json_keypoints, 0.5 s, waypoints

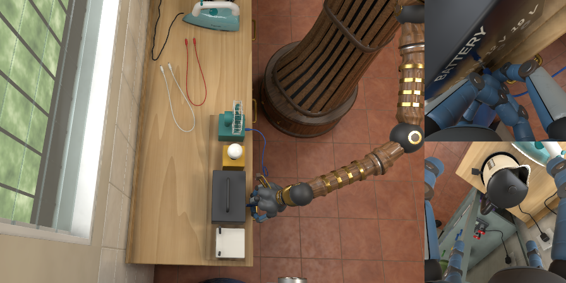R 333 -509 346, 5 0 -100, 75 -66 4, 195, tips 0 -110 179, 109 0 179, 0 109 179, -109 0 179. L 870 449 44, 43 -30 -85, -57 -82 0, 5, tips 0 4 165, -26 0 111, -2 -20 164, 16 0 142. Base. Camera 1139 536 1560, -18 -25 -95, -83 56 1
{"right": {"points": [326.8, -508.9, 465.3, 252.6, -437.4, 341.3, 414.0, -579.8, 349.7], "thumb": [0.0, -109.6, 178.9], "index": [109.4, 0.0, 179.0], "middle": [0.0, 109.4, 179.0], "ring": [-109.4, 0.0, 179.0]}, "left": {"points": [819.3, 484.7, 146.4, 863.3, 438.7, 44.0, 877.4, 459.0, 43.9], "thumb": [0.0, 3.9, 165.2], "index": [-26.3, -0.1, 110.8], "middle": [-1.9, -20.5, 163.7], "ring": [16.2, 0.0, 142.5]}, "base": [0.0, 0.0, 0.000]}

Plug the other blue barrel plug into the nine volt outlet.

{"right": {"points": [326.7, -509.0, 465.3, 252.5, -437.4, 341.4, 413.9, -579.8, 349.7]}, "left": {"points": [824.3, 480.6, 146.3, 869.6, 436.5, 43.8, 881.0, 453.0, 43.8], "thumb": [0.0, -8.9, 152.5], "index": [-26.0, -0.1, 113.6], "middle": [0.1, -3.3, 150.8], "ring": [23.0, 0.0, 133.7]}, "base": [0.1, -0.1, 0.000]}
